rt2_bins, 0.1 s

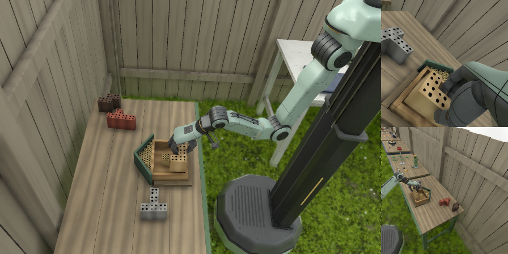R 574 150 144, 2 -13 -99, 99 12 0, 29, tips 20 31 148, 30 79 150, 8 79 149, -14 52 68. Base. Camera 583 955 1174, -3 -68 -73, -99 -7 10

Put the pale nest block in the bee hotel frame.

0 128 128 124 128 128 128 224 128 128 128 128 128 128 128 128 128 128 128 128 128 128 128
